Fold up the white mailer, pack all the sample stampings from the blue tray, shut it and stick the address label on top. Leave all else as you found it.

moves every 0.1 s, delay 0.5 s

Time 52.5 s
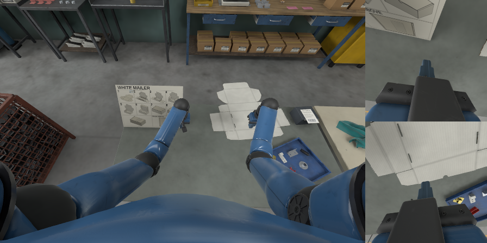C558 R606701367500600507600500501000e573640290 L497701366499600507600501500000e465640289 E500558

R500500501 L500501501
hold
hold
hold
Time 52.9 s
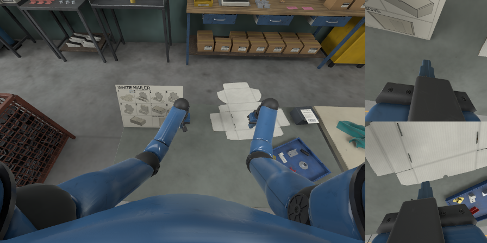C558 R606701367500600507600500501000e573640290 L498701366499600507600501500000e465640289 E500558

R500500500 B500498500
B500494501
B499487502
B498479503
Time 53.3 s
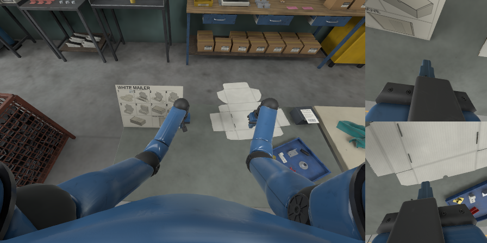C558 R606701367500600507600500501000e573640290 L498702366500600507600500500000e465640289 E500558

B498471504
B498466505
B497461505
B497456506
B497452507
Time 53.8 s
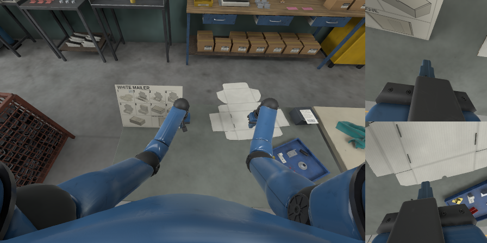C558 R607701367500600507600499501000e574640290 L498701366500600507600500500000e467640289 E500558

B496450508
B496448508
B497446508
B497446507
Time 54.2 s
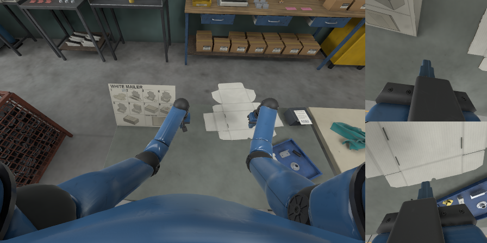C558 R606701367500600507600500501000e573640290 L498701366500600507600500500000e465640290 E500558

B496447507
B496449507
B497453507
B497457507
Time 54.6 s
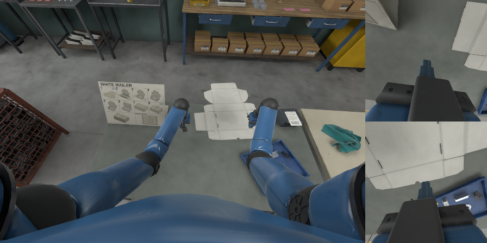C558 R606701367500600507600500501000e573640290 L498701366500600507600500500000e465640289 E500558

L498500500500500499500 B497461506
B498466505
B498473504
L499500500 B498480503
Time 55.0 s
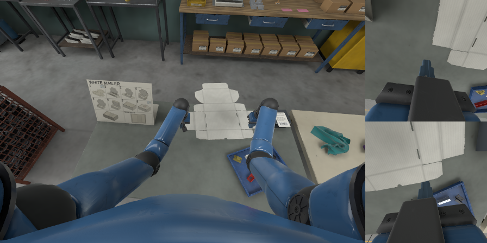C558 R606702367500600507600500501000e573640290 L497702366499600507600501500000e465640289 E500558

B499486502
B500493501
hold
hold
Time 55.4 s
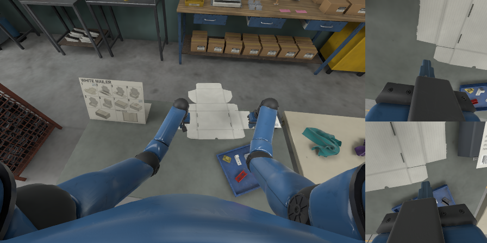C558 R606701367500600507600500501000e573640290 L497701367500600507600500500000e464640290 E500558

R499500500 L499501500
R500506500e500506500 L500506500e500506500
R501514500e500515500 L501513500e500515500
R501521499e500521500 L501521500e500521500
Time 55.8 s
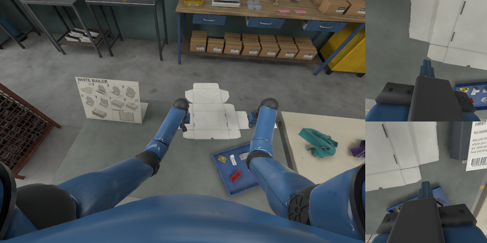C558 R606702367500600507600500501000e572640290 L497701367500600507600500500000e464640290 E500558

R500525500e500521500 L500525500e500521500
R500525500e500520500 L500524500e500520500
R499521500e500520500 L499521500e500520500
R500518500e500520500 L500519500e500520500
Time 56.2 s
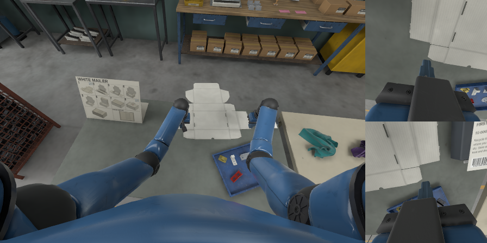C558 R606702367500600507600500501000e574639290 L498702367500600507600500500000e466640290 E500558

R500516500e500520500 L500516499e500521500
R500510500e500517500 L500510499e500517499
L500503500
hold
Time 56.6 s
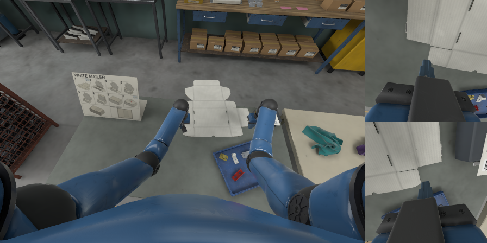C558 R606703367500600507600500501000e573639290 L497703366500600507600500500000e465640289 E500558

R500499499
hold
hold
R498514501 L497514501
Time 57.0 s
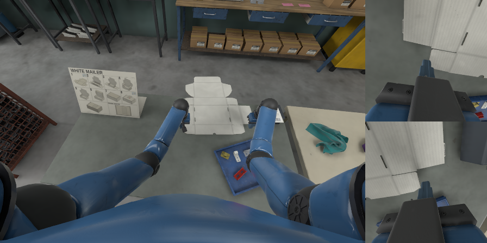C558 R606702367500600507600500501000e573640290 L497702366500600507600500500000e465640289 E500558

R495526502 L494526502
R495523501 L496522501
R497513501 L500512501
R499506500 L501505500
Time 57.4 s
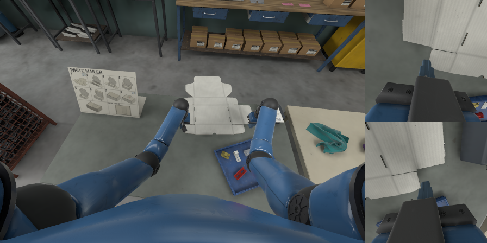C558 R606701367500600507600500501000e573640290 L498701367500600507600500500000e465640289 E500558

hold
hold
R497501499 L503500500
R495500499 L505500500
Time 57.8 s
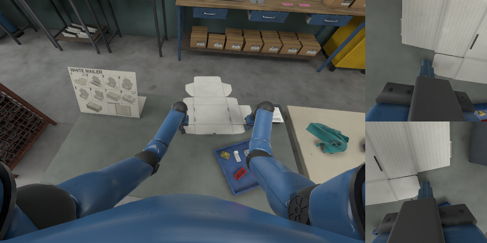C558 R605709368500600507600500501000e573639291 L496709367500600507600500500000e465639290 E500558

R494500500 L506500500
R494500499 L503499499
R490500496 L495499496
R485500493 L488500492500499500500
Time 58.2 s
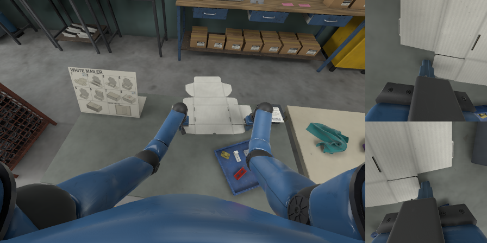C558 R605710368500600507600500501000e573639292 L496710367500600507600500500000e465639291 E500558

R479500491 L482500489
R476500489 L479500486
R474500487500499501500 L476500485
R471500487 L474500484500499499500
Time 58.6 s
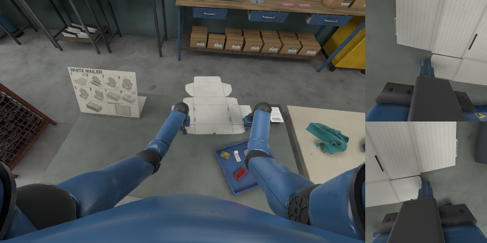C558 R602710368500600507600499501000e572640290 L498710367500600507600500500000e466639291 E500558

R470500486 L473500483
R469500485500499501500 L472500482500499500500
R468500485 L470500481
R467500484500499501500 L469500481500499500500
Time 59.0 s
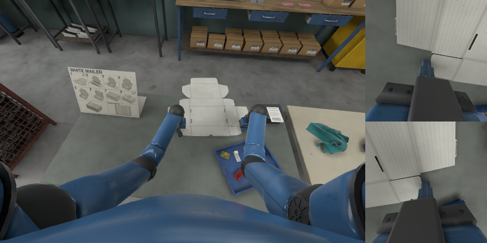C558 R595710364501600507600499501000e567643285 L490710362499600507600501501000e461643285 E500558

R467500484 L469500481
R467500485499499501500 L470500481
R467500485499498501500 L470500482500499500500
R468500485 L471501482500499500500
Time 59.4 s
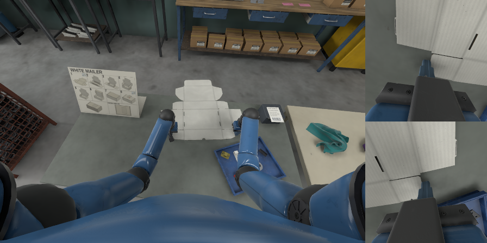C558 R583710358500600508600499502000e562648276 L478710355500600507600500502000e455648275 E500558

R470500485500499501500 L472500483
R471500486 L473500483500499500500
R473500487500499501500 L475500484
R475500489 L478500486
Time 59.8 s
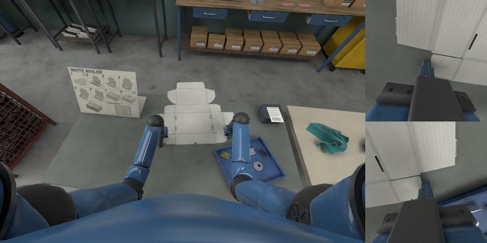C558 R569710351500600507600499503000e557651268 L465710347500600507600500503000e449651265 E500558

R478500491 L481500488
R483500492 L484500490
R492499495 L488499494
R501496499 L492496498
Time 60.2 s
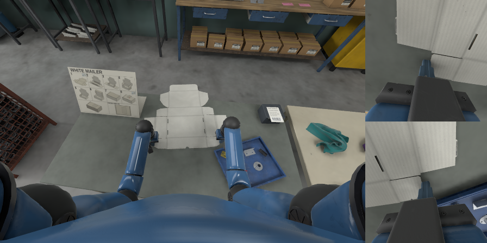C558 R557710345500600507600499505000e554652261 L452710340499600507600500505000e446653256 E500558

R506485501 L493485500500499500500
R506476501 L494476500
R503482500 L497482499
L499494499
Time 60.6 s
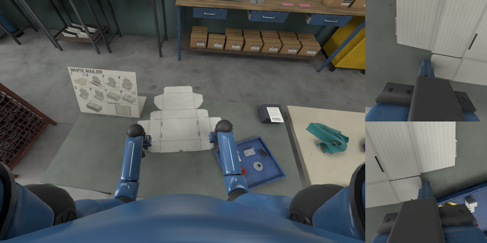C558 R548710341500600507600499505000e553653257 L444710335499600507600500505000e446653250 E500558

hold
hold
hold
hold
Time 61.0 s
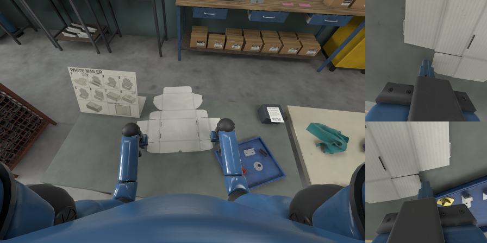C558 R549704340499600507600500505000e553653256 L440704334500600507600500506000e445653250 E500558

hold
L501499500
hold
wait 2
R492498497500491500500 L517498516502504500525
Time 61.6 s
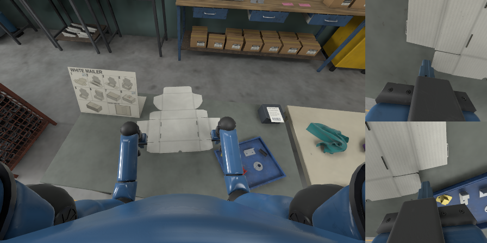C558 R549703340499600507600500505000e553653257 L440703334499600507600500506000e445653250 E500558

R483497493499481499500 L535496532505508499540
R477497490499475499500 L542495538506510499540
R474496489499472499500 L541495538506510499540
R470496487499469499500 L541494538506510499540
R468496486499467499500 L542494537507509499540
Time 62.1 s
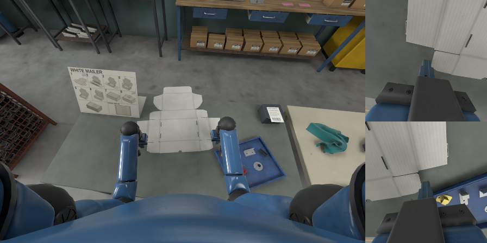C558 R549703340499600507600500505000e553653257 L441703334499600507600500506000e445653250 E500558

R468495486499466499500 L542494537507509499540
R468495487498466499500 L541495536506510499530
R468495487498466499500 L539495535506509498500
R469495487499467499500 L535495531506508498500
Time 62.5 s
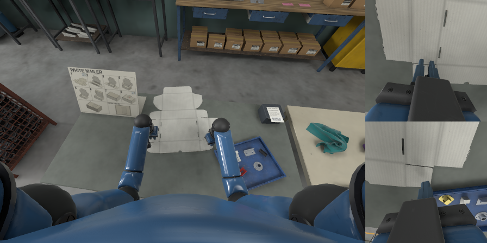C558 R540701336499600506592499540000e552653255 L457701349502599515600500492021e447652261 E500558

R470496487499468500500 L521496519
R472496488499470500500 L507498506501502500500
R478496490499477499500
R485497493499484499500
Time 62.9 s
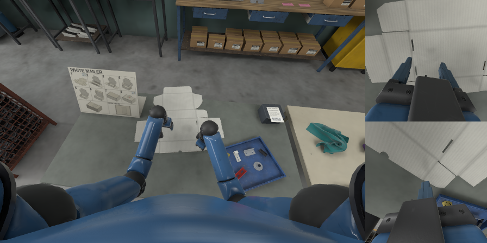C558 R526699331499600503560498580000e551653254 L475699366505597524598500478079e453648275 E500558

R490498496499489500500
R493499497500492501500
R496500498500496500500 L500500500
hold
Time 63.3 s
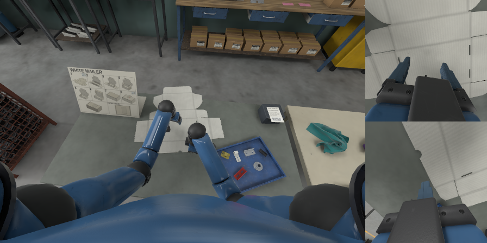C558 R513698325499600501515499599000e549653254 L485698374508596528596500471080e456645281 E500558

hold
R500499500
hold
hold
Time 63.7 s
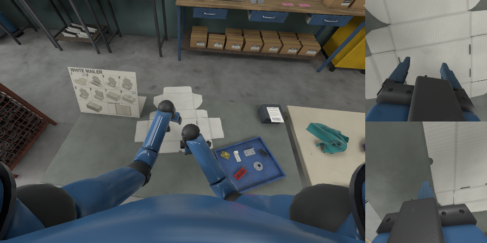C558 R508697323500600500496500600000e548653255 L485697374508596528596500471080e457645281 E500558

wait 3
R496512498 L500518500
R493523496 L500535499
R495517496 L499531498
R498505498 L499518498
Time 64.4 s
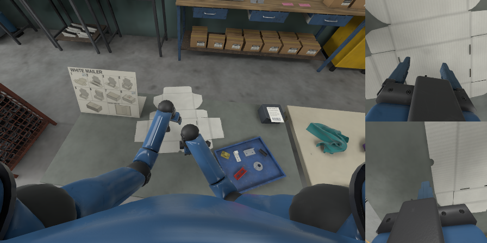C558 R507697323500600500495500600000e548653255 L485697374508596528596500471080e456645281 E500558

L499512497
L499514496
L499515496
hold
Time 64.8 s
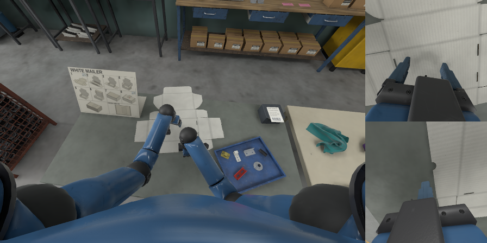C558 R505703322501600500495500600000e548653255 L485707374508596528596500471080e456645282 E500558

hold
hold
hold
R500501503
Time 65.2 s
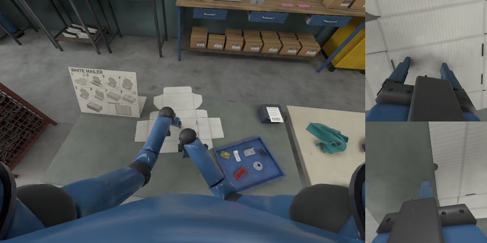C558 R505703322500600501495499600000e548653256 L485709375509595530596500471080e456646283 E500558

R500501504
hold
hold
hold
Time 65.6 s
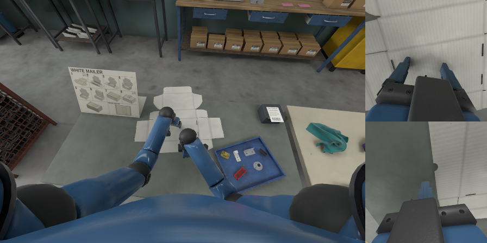C558 R505703322500600500495500600000e548653255 L484709375509595530596500471080e456646282 E500558

R500512505
R499521508
R499518508
R500511506
R500506506
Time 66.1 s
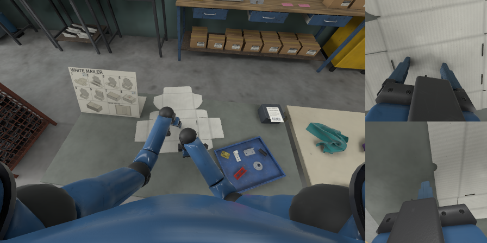C558 R505703322500600500495500600000e548653256 L484709375509595530596500471080e456646282 E500558

R500502508
R500501509
R500500509
R500495507
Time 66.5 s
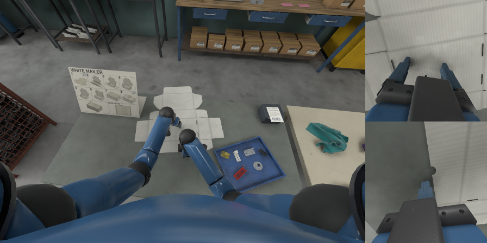C558 R505709324500600500495500600000e547653257 L484709375509595530596500471080e456646282 E500558

R500490507
R499487508
R499487508
R499487509
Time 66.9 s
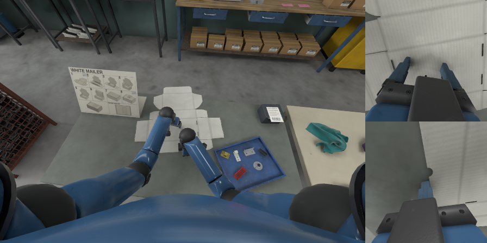C558 R505711327500600500495500600000e546652259 L484709375509595530596500471080e456646282 E500558

R499489508
R500499500
R500511493
R500517493
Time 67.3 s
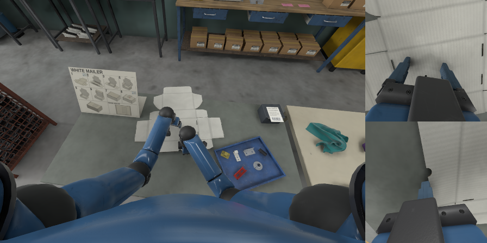C558 R505707327500600499495501600000e546652260 L484709375509595530596500471080e456646282 E500558

R500518498
R500511504503500501500
R500503508506500501500
R500497508508500500500
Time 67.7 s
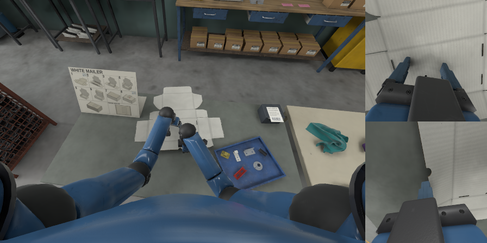C558 R505704328500600500495500600000e546652260 L485709375509595530596500471080e456646282 E500558

R500492507511500500500
R501484510513500501500
R503479513513500501500
R505478519511500501500
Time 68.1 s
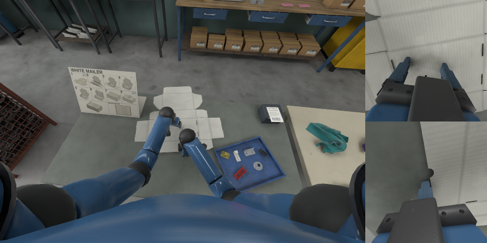C558 R505710326500600502495498600000e547653257 L484709375509595530596500471080e456646282 E500558

R507479524508500501500
R509482529
R510487533499501501500
R511492536495501503500
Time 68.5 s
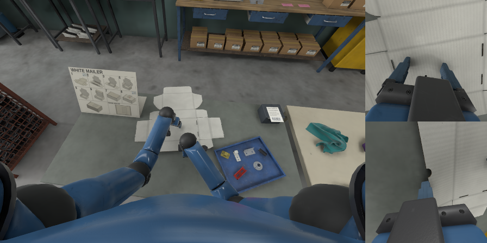C558 R505707328499599517495483598000e550653252 L485709375509595530596500471080e456646282 E500558

R511497538493501505500
R510504538496501506500
R509510536498500506500
R506512527499500504500
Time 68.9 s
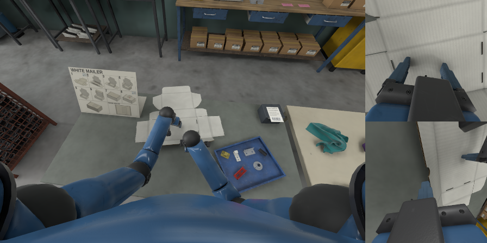C558 R507698336497596528494472596000e550653253 L485709376509595530596500472080e456646283 E500558

R504512519499501502500
R503512513498500501500
R503511511498500500500
R503509508
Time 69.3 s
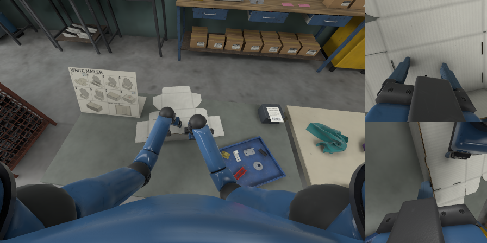C558 R511696350490597521496479598000e546651265 L485709375509595530596500472080e456646282 E500558

hold
hold
R504504502500501500500
R506493487500506502500
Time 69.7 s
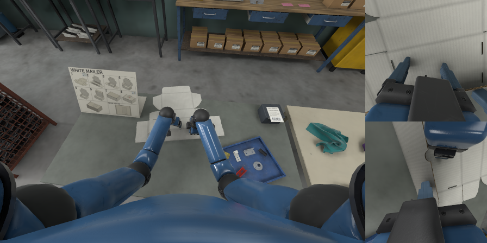C558 R512701358485597518497482598000e545649273 L485709376509595531596500472080e456646282 E500558

R509483470500511505500
R512490460501515505500
R514502459503517504500
R512510467504514503500
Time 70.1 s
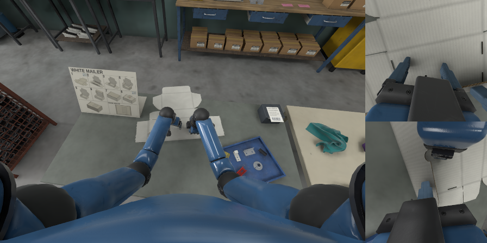C558 R512701359485597517497482598000e545649274 L485709376509595531596500471080e457646283 E500558

R510513478503510503500
R505509490502506502500
R502504498
R500501501
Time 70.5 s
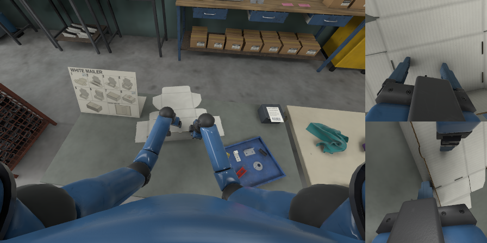C558 R515697348482596521512481597000e549652260 L485709375509595530596500472080e456646282 E500558

hold
hold
hold
hold
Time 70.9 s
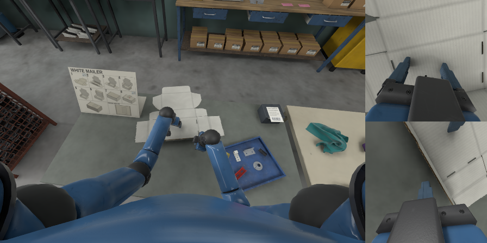C558 R520700337482594529529477593000e554653245 L485709375509595530596500472080e456646282 E500558

R499502501
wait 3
R521506506497502502500
R543512511494504503500
R550514513493505504500
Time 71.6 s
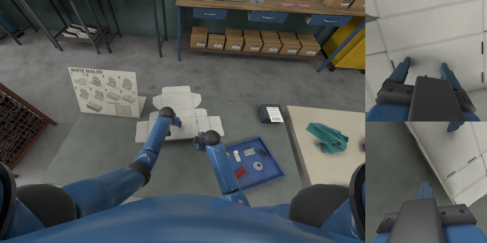C558 R520701337482594529529477593000e554653244 L485709375509595530596500471080e456646282 E500558

R546512514493505504500
R528506523492509503500
R508500533491514502500
R495494536490516501500
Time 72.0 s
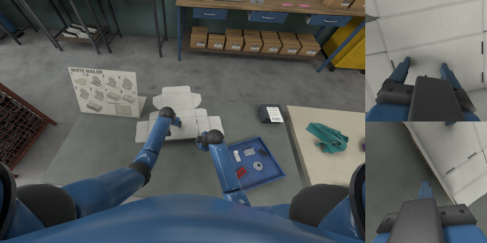C558 R523702337481594528530479593000e554653245 L485709375509595530596500472080e456646282 E500558

R487490535489515501500
R480489530489515501500
R475491523489515501500
R469496515489515500500
